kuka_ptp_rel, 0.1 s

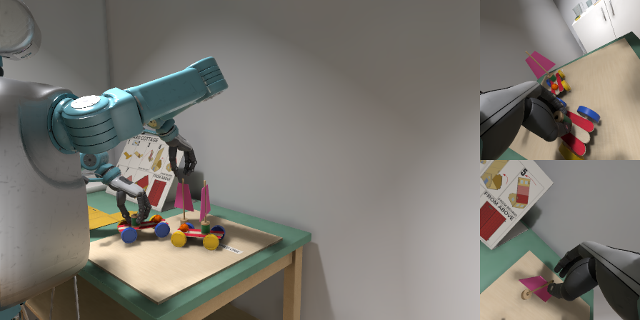R joints 123 33 -123 103 69 -72 100, 574 -208 194, -4 -2 -100, 89 -45 -3, 24, tips 15 27 124, 21 66 125, 4 66 126. L joints 60 10 -70 98 56 -61 -3, 404 -123 77, -2 -11 -99, -19 98 -10, 16, tips 13 -30 123, 21 -59 125, 3 -64 125. Torso joints 259. Base. Camera -543 -697 462, 95 24 -18, 25 -97 0

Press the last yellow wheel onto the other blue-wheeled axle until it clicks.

R: GRIP(24.2)
L: PTP_REL {A1 -0.29, A2 -0.01, A3 -0.17, A4 -0.36, A5 -0.15, A6 0.40, A7 -0.30}
L: GRIP(1.3)
